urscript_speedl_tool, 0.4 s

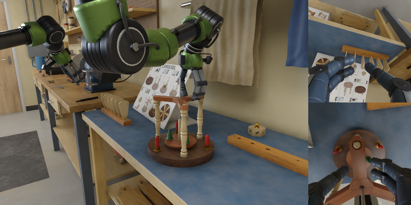R 118 165 752, -1 100 -4, 51 -3 -86, 39, tips 0 -29 145, 12 28 146, -12 28 147. L -328 129 941, 33 87 37, -71 -3 70, 17, tips 0 18 146, 12 -17 146, -12 -17 146. Base. Camera 361, -1 24 97, 100 3 0

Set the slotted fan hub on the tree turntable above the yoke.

speedl(in_tool([0.067, 0.016, -0.079, 0.02, 0.20, -0.03]), a=5) # right
rq_move(176) # right
set_thumb([0.000, 0.000, 0.000]) # right
set_index([0.000, 0.000, 0.000]) # right
set_middle([0.000, 0.000, 0.000]) # right
speedl(in_tool([0.000, 0.000, 0.000, 0.00, 0.00, 0.00]), a=5) # left
rq_move(219) # left
set_thumb([0.000, 0.000, 0.000]) # left
set_index([0.000, 0.000, 0.000]) # left
set_middle([0.000, 0.000, 0.000]) # left
set_base([0.000, 0.000, 0.000])
